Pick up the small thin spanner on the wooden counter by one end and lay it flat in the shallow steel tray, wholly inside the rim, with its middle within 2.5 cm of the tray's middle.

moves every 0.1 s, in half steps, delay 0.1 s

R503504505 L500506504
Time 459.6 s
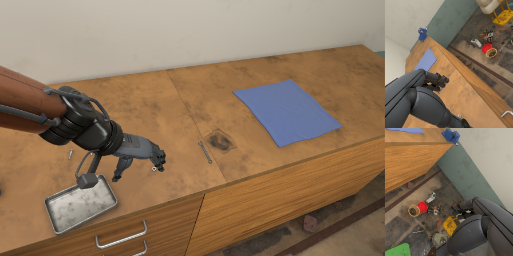C547 R573619272500600501593500538081t513490603i518589604m503590605r489590602e505545212 L488622333501600501407501463081t513510603i518411604m503411605r489410602e433526286

Lm500501500
R504502504 L502506504i498500500m500516499r500509501
R504502507 L501506506i496500500m500537488r500536496
Li496500500m501548468r502554473
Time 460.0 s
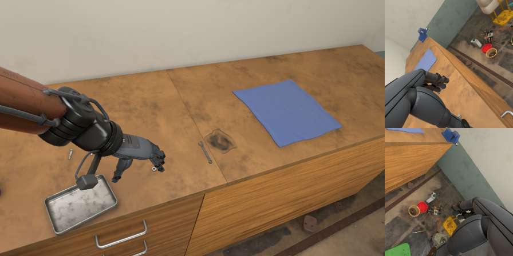C547 R574619272500600501593499538081t513490603i518589604m503590605r489590602e505545212 L488622333501600501407501463079t513510603i516411604m503427604r489422603e433525286

R504502507 Li497500500m502537463r502545457
Lm502517472r502522461
R504502504 Lm501504487
Lm500501494r500501493
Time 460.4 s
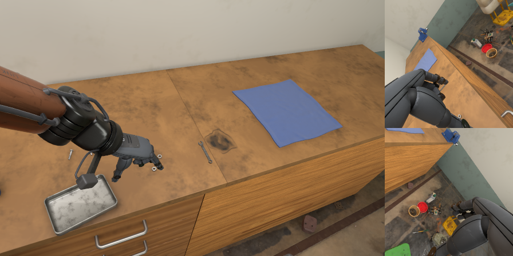C547 R573619273500600501593499538081t513490603i518589604m503590605r489590602e505545212 L488622333501600501407501463061t513511603i513411604m505463567r491467560e433526286

Lt500499500i500501500m500500496r500500495
L514512515t500492501i499509500
L535520534500502500500t500488496i500512495r500499498
L554526551502504499500t500485490i500515488
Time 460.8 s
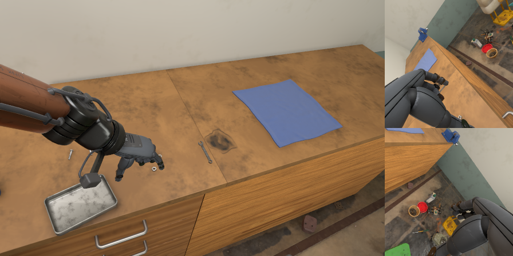C547 R573619272500600501593499538081t513490603i518589604m503590605r489590602e505545212 L492624336501600501407501463049t513503604i513420604m505463563r491467555e436527289

L566530561t500487487i500512488
L570532566502502499500t500490490i500510492
L571532567502504499500t501489495i501510497
L571532567503504496500t501490498i501509499
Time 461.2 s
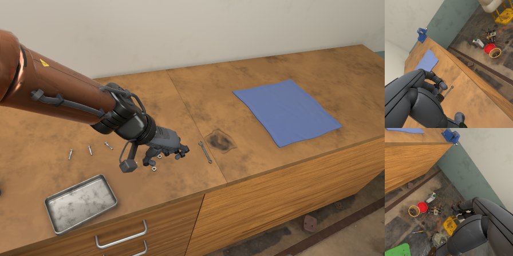C547 R574619272500600501593499538081t513490603i518589604m503590605r489590602e505545212 L506630348501600502406502466027t513488592i513435592m505463563r491466556e450537298

L572534565503502496500t501494499i501505500
L570538566504502498500i500503500
L570542566504504498500i500501500
L569546566e538552517
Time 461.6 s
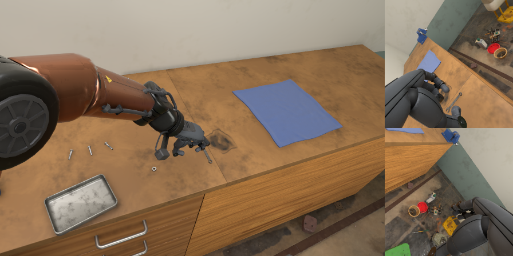C547 R574619272500600501593499538081t513490603i518589604m503590605r489590602e505545212 L521638361502600504405503469018t514482591i514441592m505463563r491466556e464552305

L569548566503502496500t500498500
L566550566503504496500t500498499i501504499m500500499r500500499
L564554566504502498500t500499500i500501500r501500500
L557552561504502498500t500499500
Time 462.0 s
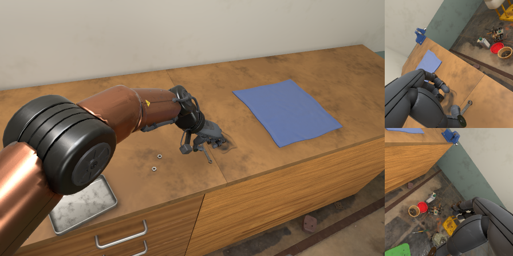C547 R574619273500600501593499538081t513490603i518589604m503590605r489590602e505545212 L534648373503600505404504471015t514480590i514443591m505463562r492466555e474576311

L550546556504502496500i500498500
L535532543i500499500m500500501
L521514530r499500500
L513502522
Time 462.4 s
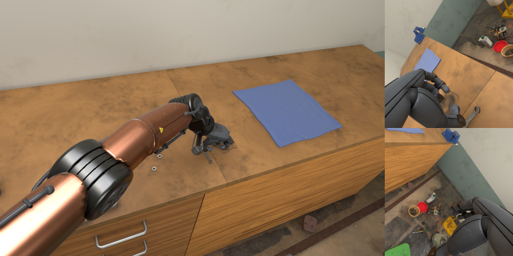C547 R574619273500600501593499538081t513490603i518589604m503590605r489590602e505545212 L540655379505600506404506472015t514480590i514441591m505463562r492466556e475595313

hold
hold
hold
L512504519
L513506522
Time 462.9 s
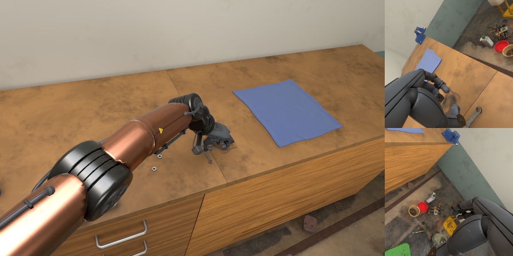C547 R574619273500600501593499538081t513490603i518589604m503590605r489590602e505545212 L540654379505600507404507472015t514480590i514441591m505463563r491466555e475595313

L514510524
hold
hold
hold
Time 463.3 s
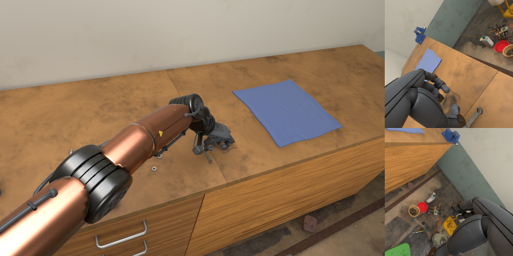C547 R574619273500600501593500538081t513490603i518589604m503590605r489590602e505545212 L541655379505600507404507472015t514480590i514441591m505463563r491466555e475598313

L510520520
L507538519
L505548520
L505548520500498500500
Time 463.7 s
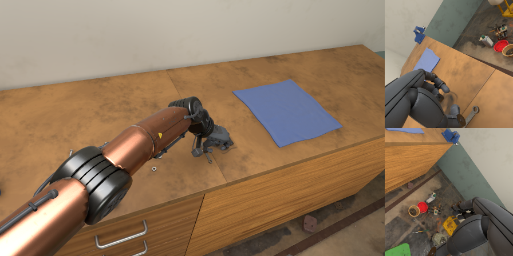C547 R574619273500600501593499538081t513490603i518589604m503590605r489590602e505545212 L540659379505600507404507472015t514480590i514441591m505463563r491466555e474601313

L507548519
L508544521
L510540520
L511534522
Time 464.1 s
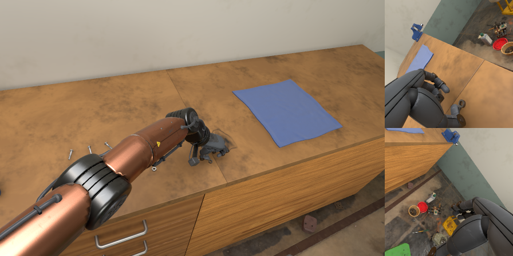C547 R574619273500600501593499538081t513490603i518589604m503590605r489590602e505545212 L539668378505600507404507471015t514480590i514441591m505463563r491466555e474606313

L511528517
L510522515
L470590497487500518500
L516510519500500500500
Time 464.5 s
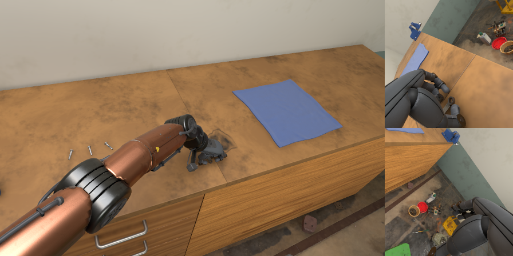C547 R574619272500600501593499538081t513490603i518589604m503590605r489590602e505545212 L538672377504600506404506471014t514478589i514441591m505463563r491466555e474609313

L479578506488502512500t501505503
R505506511 L510516524498498501500t500507503i499498502
L513508522502500499500
R505504511 Li499497503
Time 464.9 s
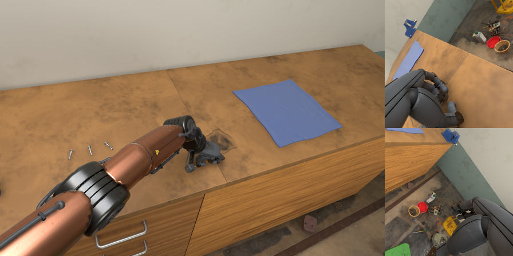C547 R573619272500600501593499538081t513490603i518589604m503590605r489590602e505545212 L537672377503600505405504471015t514480590i514440591m505463563r491466555e474606313

Lt501502501i500499501
hold
L512514523503500501500t500499500i500503499m500500499
L516510528513500503500t501493499i501508498m500500497r500500498
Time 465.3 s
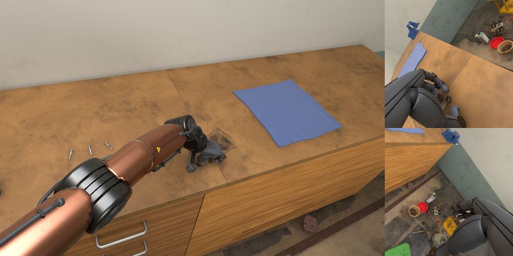C547 R573619272500600501593499538081t513490603i518589604m503590605r489590602e505545212 L538672377503600506404505471017t514481590i514440591m505463563r491466555e475606312

L517508530515500504500t501487497i502512495
L514510524t501488497i502511496m500500497r500500497
L511512522t500504502i499494502m500500502r500500501
L511512522t499510503m500500502
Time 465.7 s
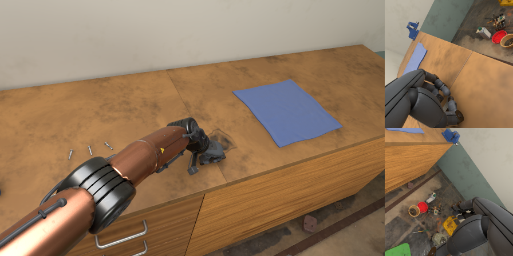C547 R573619272500600501593499538081t513490603i518589604m503590605r489590602e505545212 L539673378501599513404505472003t514472587i516450588m505463559r491466553e476604312

L511514522t499511504i498489504
L508516521500500500500t500510504m500500501
Lt500509503
hold
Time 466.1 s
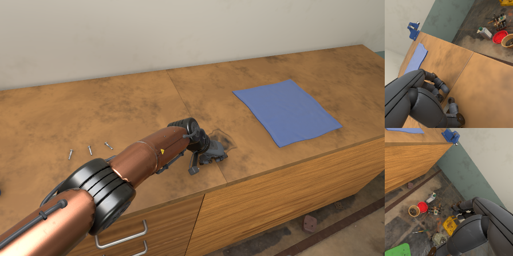C547 R573619272500600501593499538081t513490603i518589604m503590605r489590602e505545212 L539672378502599514404506472014t514479589i514441591m505463562r491466555e476605312

R504504507 L510508520500500500500
Lt500507502
Lt500505502
Lt500503502i500501500
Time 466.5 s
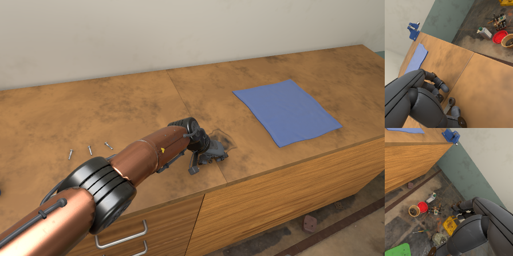C547 R573619272500600501593499538081t513490603i518589604m503590605r489590602e505545212 L539672378502599514404506472020t514483590i514439592m505463562r491466555e476604312

hold
Lt500501501i500502499
Lt500502501i500503499
L506512521t501497500i501505500
L505514524t501496500
L505516524i500505500
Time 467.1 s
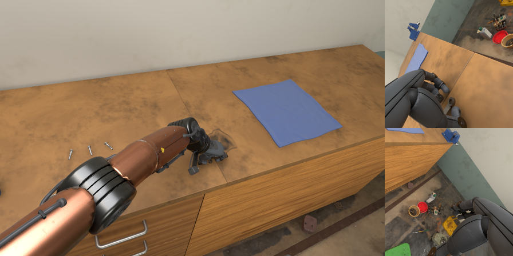C547 R573619272500600501593499538081t513490603i518589604m503590605r489590602e505545212 L539672378502599514404506472016t514482590i514443592m505463562r491466555e476604312

Lt500496501i501505500
Li501505500
Lt499502501i500505500
Li500505500
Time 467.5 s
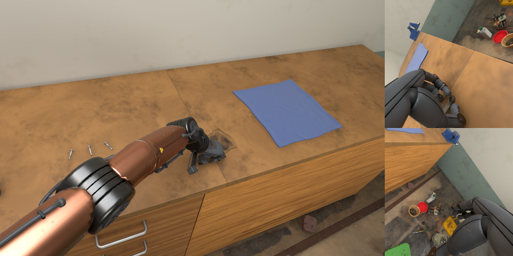C547 R573619272500600501593499538081t513490603i518589604m503590605r489590602e505545212 L538672379502599514404506472010t515479590i515449591m505463562r491466555e476604312

Li500504501
Li500504501
Li500504501
L508516521i501505500
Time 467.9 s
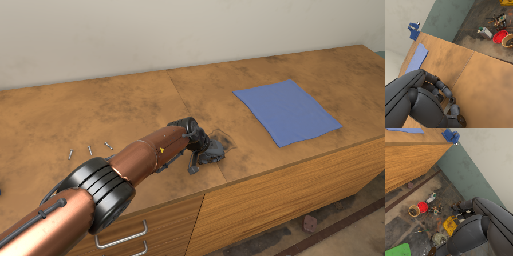C547 R573619272500600501593499538081t513490603i518589604m503590605r489590602e505545212 L539672379502599514404506472010t514481590i515453591m505463562r491466555e476604312

Lt500499500i500501499
Lt501489497i502508495m500500499r500500499
Lt502481494i503514490m500500497r500500497
Lt502479492i504516488
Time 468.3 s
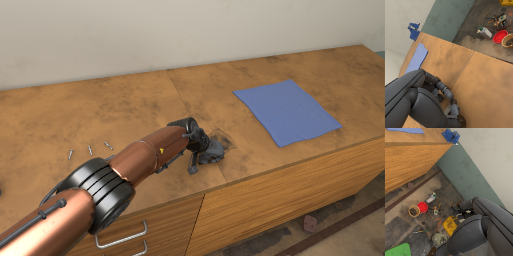C547 R573619272500600501593499538081t513490603i518589604m503590605r489590602e505545212 L538672379502599514404506472005t514478589i516457590m505463562r491466555e476605312

L511514522i504517486m500500497
Lt503480489i505519484m500500497r500500498
Lr500500498
Lm500500497r500500498
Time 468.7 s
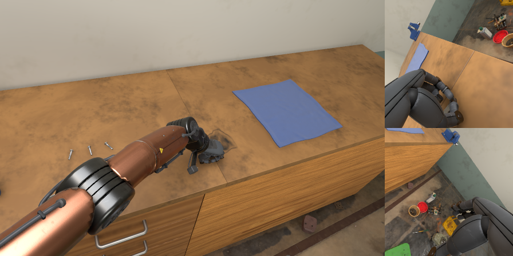C547 R573619272500600501593499538081t513490603i518589604m503590605r489590602e505545212 L539672379502599514404506472003t514475591i516456592m506463558r491466551e476605312

hold
Lm500500498r500499498
L510510520m500500498
L510498520
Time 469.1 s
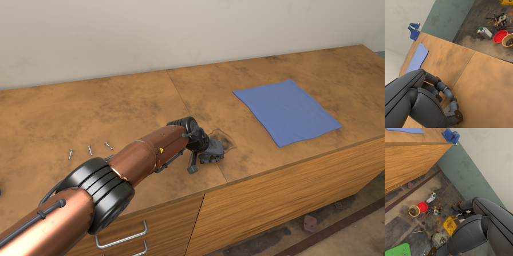C547 R573619272500600501593499538081t513490603i518589604m503590605r489590602e505545212 L539672379502599514404506472003t514475591i516456592m506463555r491465549e476604312

L509482518t502481487i505520482m500499498r500499498
L509464518t501483488i504518485
L504448513t500487491i503514490m500499498r500499498
L498442510t500492493i502509494
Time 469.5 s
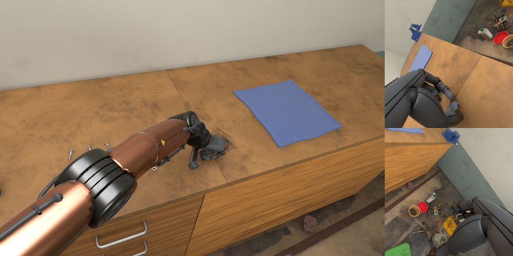C547 R573619272500600501593499538081t513490603i518589604m503590605r489590602e505545212 L538664379502599514404506472003t515476593i517459589m506462553r491464547e477595312

L480444501498500501500t500491492i501506498r500499499
L456452488t501486493i500503503
L446470480498490501500
L445490478498478501500t502483491i500504502m500500501e455376482
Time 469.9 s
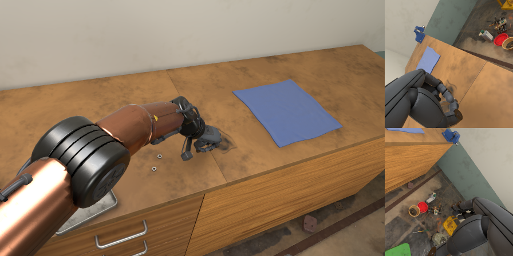C547 R573619273500600501593500538081t513490603i518589604m503590605r489590602e505545212 L529653375502599514405506469000t514473592i519469583m506462552r491463546e474574310

L450502480498470501500t502486491i500501502
L454504485500466500500t501492495i498494506r500501501
L461508488500468500500t502491494m500501502r500501502
L478506495498480501500t503490493i499496505m500501502r500501503e434456511
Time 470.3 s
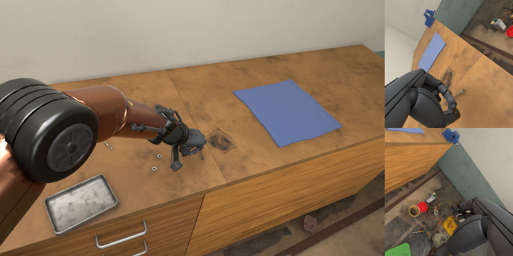C547 R573619272500600501593500538081t513490603i518589604m503590605r489590602e505545212 L519653370500599514415507448000t513470592i519468583m506462553r491464547e464561311

Lm500501502e457470503
L506500513t503490493m500500502
Lr500501501
Lt503492494i499496505m500499498r500499498
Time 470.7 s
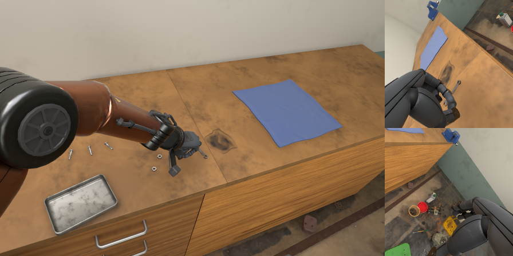C547 R573620272500600501593500538081t513490603i518589604m503590605r489590602e505545212 L518653369499599514416506446000t512469591i519468583m506463555r491465549e461560312

R503502505 L505502511t503494496i499494506m500500498r500499498
R503504505 Lt502496497i498493507m500500498
Lt502498498i498492508m500500499r500500499
Lt502499498i498491508m500500502r500501502
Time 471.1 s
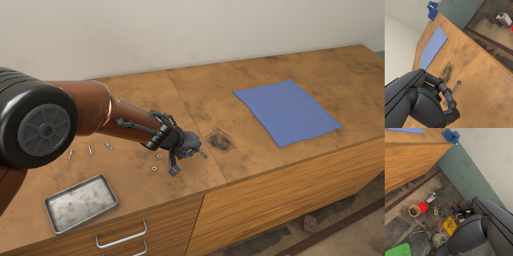C547 R573620273500600501593499538081t513490603i518589604m503590605r489590602e505545212 L517653369499599514416506446000t512469592i518467584m506463553r491464547e461560312

Lm500501505r500502504
Li498493507m500501506r500502505
Lm500500505r500501504
Lr500500503
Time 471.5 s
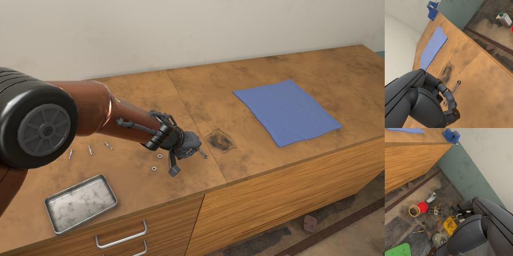C547 R573620273500600501593499538081t513490603i518589604m503590605r489590602e505545212 L517653369499599514416506446000t512470592i518465584m506464559r491466552e461560312

hold
Lm499500501
Lr500500501
hold
Lm500500501
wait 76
L520508523
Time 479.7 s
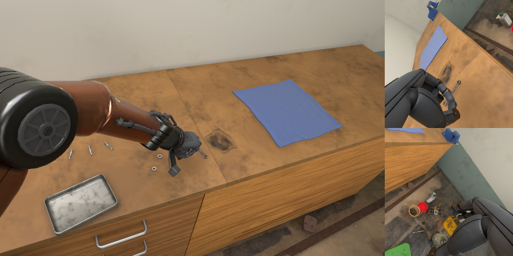C547 R573620273500600501593499538081t513490603i518589604m503590605r489590602e505545212 L517653369499599514416506446000t512470592i518465584m505463561r491466554e461560312

L536516536t502501498i498490507
L549524545497500499500t502505499i497482508m500500501r500500501
L556526555494500496500t502509500i497479507
L562528558493502495500t501508499i497482503
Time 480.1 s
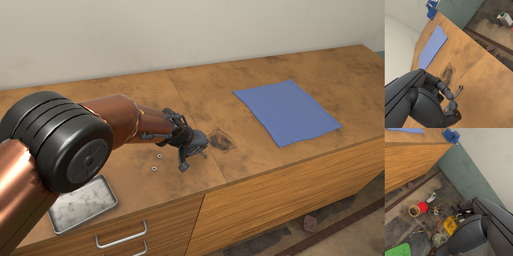C547 R573620272500600501593499538081t513490603i518589604m503590605r489590602e505545212 L526657376499599511416505446005t514474591i516451591m505463562r491466555e475572309

L562528557494502496500
L553522554496502496500i499495500
L545516547
L530508534500500496500
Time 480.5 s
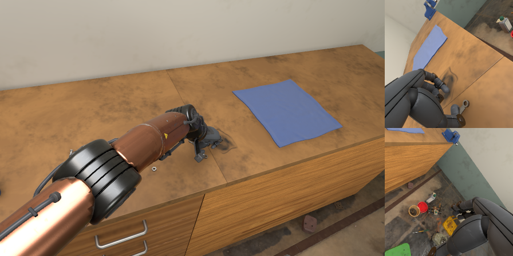C547 R573620273500600501593499538081t513490603i518589604m503590605r489590602e505545212 L536662383501600506415504448015t514480591i514441592m505463562r491466555e478595311

L519502524
hold
hold
L506516517
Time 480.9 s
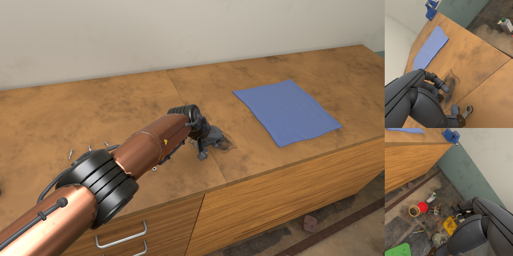C547 R573620272500600501593499538081t513490603i518589604m503590605r489590602e505545212 L537662384503600506415506448015t514480591i514441592m505463562r491466555e478598311

L501530515
L500536513
L504534513502500499500
L506532517
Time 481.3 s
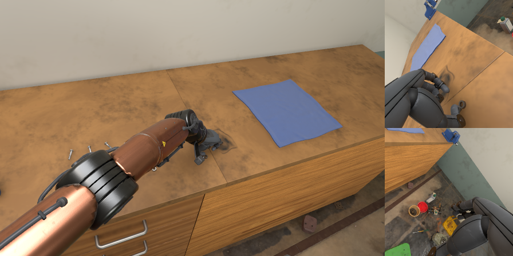C547 R573620273500600501593499538081t513490603i518589604m503590605r489590602e505545212 L535668383503600507415506448015t514480591i514441592m505463562r491466555e477599311

L509528518
L509522518
L509518518
L510512520
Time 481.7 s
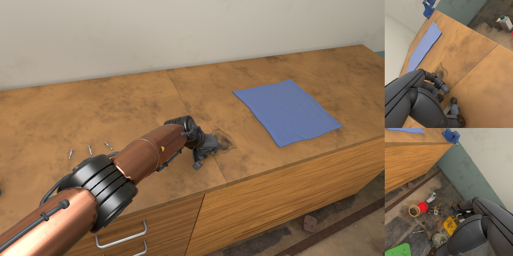C547 R573620273500600501593499538081t513490603i518589604m503590605r489590602e505545212 L535672383503600507415507448015t514480591i514441592m505463562r491466555e477602311

L510508520
hold
hold
Lt501495500i501505500
L508506521
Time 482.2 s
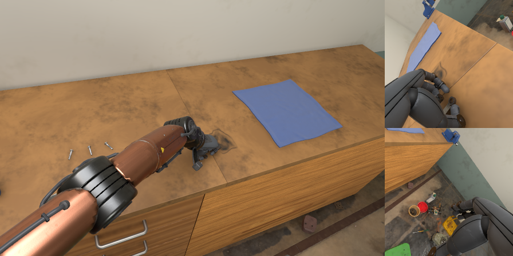C547 R573620272500600501593499538081t513490603i518589604m503590605r489590602e505545212 L535672383503600507415506448015t514480590i514442592m505463562r491466555e477603311

Li501505500
Li500505500
Li500505500
Lt499503500i500505500
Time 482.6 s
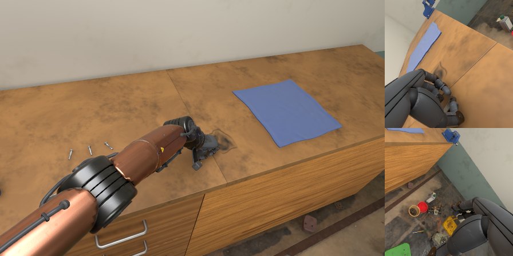C547 R573620272500600501593499538081t513490603i518589604m503590605r489590602e505545212 L535672383503600507415506448007t515475590i515448592m505463562r491466555e477603311

Lt499504500i500505500
Li501505500
L509506518i501505500
Li501505499
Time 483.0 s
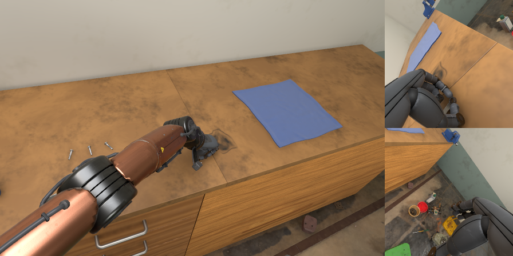C547 R573620272500600501593499538081t513490603i518589604m503590605r489590602e505545212 L535672383503600507415507448007t514478590i516454592m505463562r491466555e477603311

Lt501496499i501504498
Lt502486495i502510492m500500498r500500498
Lt503479490i504516487m500500497
Lt503479489i504517486r500500498
